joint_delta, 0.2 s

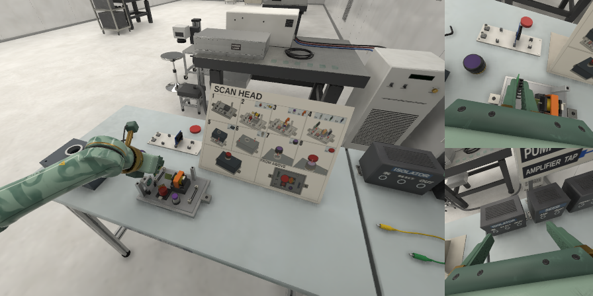R joints 77 106 -84 120 59 -46 -111, 431 -566 187, 72 -26 -65, -34 -94 0, 110. L joints 44 54 -51 118 59 -78 -116, 525 239 88, 63 -15 -76, -24 -97 0, 11. Torso joints 350. Base. Camera 144 6 531, 72 5 -69, 7 -100 0

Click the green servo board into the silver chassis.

L492499497493487513495489 B500500500
